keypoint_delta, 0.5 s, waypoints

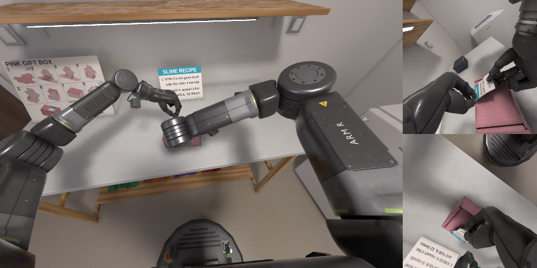R -60 424 391, -7 27 96, 2 96 -27, 0, tips 15 40 124, 24 52 126, 6 51 125, -10 43 56, -22 42 51. L -114 400 448, 19 98 6, -92 20 -33, 0, tips 15 -41 124, 24 -50 125, 6 -50 125, -10 -40 66, -21 -39 59. Base. Head -4 45. Camera 1334, 0 77 64, 100 -1 0

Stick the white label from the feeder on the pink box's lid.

R501505500t502511496i499495498m500495497r500500500l501499501 L544512503501499501501499501t500496499i499502499m500503499r500500495l502500495 B500500500 E500500
